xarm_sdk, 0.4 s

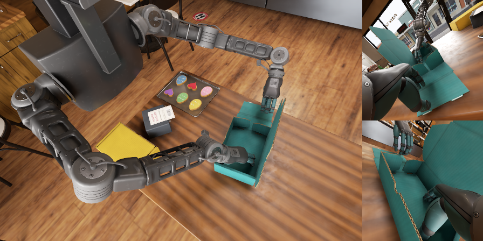R 564 91 15, 0 1 -100, 68 73 1, 96, tips 15 -12 123, 21 105 125, 3 106 124, -13 107 121. L 535 389 36, 9 -22 -97, -32 92 -24, 39, tips 15 -20 125, 21 -74 125, 4 -74 125, -12 -75 122. Base. Camera 698 -239 839, -45 36 -82, 77 63 -14
right.set_servo_cartesian([563.6, 91.2, 15.3, 179.5, -0.2, 137.3])
right.set_gripper_position(850)
right.move_thumb(14.7, -12.4, 122.5)
right.move_index(20.6, 104.6, 124.6)
right.move_middle(3.0, 105.6, 124.0)
right.move_ring(-12.8, 106.8, 121.4)
left.set_servo_cartesian([534.8, 389.3, 36.0, -166.1, 0.7, -160.7])
left.set_gripper_position(346)
left.move_thumb(14.9, -19.8, 124.7)
left.move_index(21.1, -74.0, 125.4)
left.move_middle(4.2, -73.8, 124.9)
left.move_ring(-12.4, -74.9, 121.8)
base.move(0.0, 0.0, 0.0)

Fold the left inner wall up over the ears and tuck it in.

right.set_servo_cartesian([555.6, 83.4, 1.3, 182.6, -0.3, 136.7])
right.set_gripper_position(755)
right.move_thumb(14.6, -11.3, 123.2)
right.move_index(20.7, 105.6, 124.6)
right.move_middle(3.6, 86.2, 127.5)
right.move_ring(-12.9, 106.3, 121.4)
left.set_servo_cartesian([524.0, 395.9, 15.8, -166.2, 0.3, -157.2])
left.set_gripper_position(349)
left.move_thumb(15.1, -19.4, 124.7)
left.move_index(21.1, -73.7, 125.9)
left.move_middle(4.1, -74.4, 124.5)
left.move_ring(-12.4, -75.1, 121.8)
base.move(0.1, 0.1, 0.0)
